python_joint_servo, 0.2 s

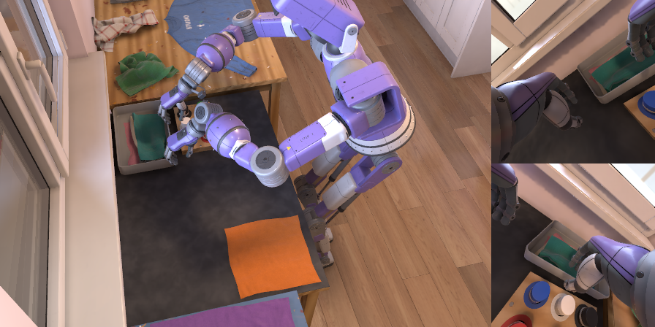R joints 79 47 -67 99 38 -66 54, 574 -197 99, 0 0 -100, 100 -1 0, 30, tips 15 24 125, 21 69 126, 4 69 125, -13 69 122. L joints 91 17 -83 87 33 -76 73, 576 -20 100, 0 0 -100, -100 1 0, 30, tips 15 -24 124, 21 -69 125, 4 -69 125, -12 -69 122. Torso joints 455. Base. Camera 595 1075 1392, -14 -61 -78, -97 22 -1
right.servo_j([1.376, 0.828, -1.165, 1.735, 0.668, -1.160, 0.941])
right.gripper.move(0.030)
right.move_thumb(0.015, 0.024, 0.125)
right.move_index(0.021, 0.069, 0.126)
right.move_middle(0.004, 0.069, 0.125)
right.move_ring(-0.013, 0.069, 0.122)
left.servo_j([1.583, 0.293, -1.447, 1.516, 0.582, -1.333, 1.272])
left.gripper.move(0.030)
left.move_thumb(0.015, -0.024, 0.124)
left.move_index(0.021, -0.069, 0.125)
left.move_middle(0.004, -0.069, 0.125)
left.move_ring(-0.012, -0.069, 0.122)
torso.move(0.455)
base.move(0.000, 0.000, 0.000)

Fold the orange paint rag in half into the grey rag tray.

right.servo_j([1.376, 0.829, -1.165, 1.735, 0.668, -1.158, 0.940])
right.gripper.move(0.029)
right.move_index(0.021, 0.070, 0.125)
right.move_middle(0.004, 0.070, 0.125)
left.servo_j([1.583, 0.292, -1.447, 1.515, 0.582, -1.333, 1.272])
left.move_ring(-0.012, -0.069, 0.121)
base.move(-0.023, 0.033, -0.001)
